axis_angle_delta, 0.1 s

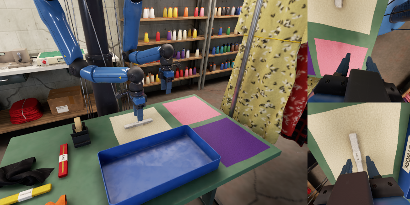R 386 84 60, 0 1 -100, 100 -1 0, 43. L 282 299 123, 0 0 -100, -100 0 0, 50. Base. Camera 1084 -148 548, -79 36 -49, 42 91 -1

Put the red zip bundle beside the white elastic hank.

right position: 0.9 -1.2 2.1; rotation: 0.00 0.00 -1.00 7.0; gripper: 4.4
left position: 0.0 0.0 0.0
base: 0.0 0.0 0.0
